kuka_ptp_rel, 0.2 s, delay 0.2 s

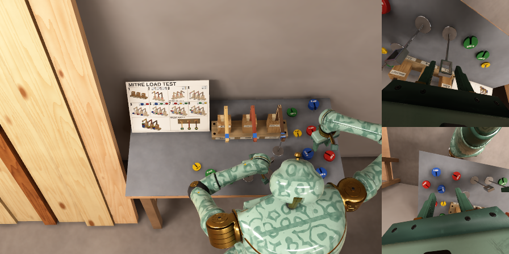R joints 90 72 -81 130 136 -120 91, 330 -303 312, -6 -1 -100, -14 99 0, 48. L joints 52 10 -77 110 72 -130 128, 394 -13 166, 42 -1 -91, 3 100 1, 48. Torso joints 418. Base. Camera -320 385 1961, 48 -9 -87, -26 -96 -5

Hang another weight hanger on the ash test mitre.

L: PTP_REL {A1 0.09, A2 -0.04, A3 0.07, A4 -0.10, A5 0.20, A6 -0.08, A7 0.00}
L: GRIP(22.7)
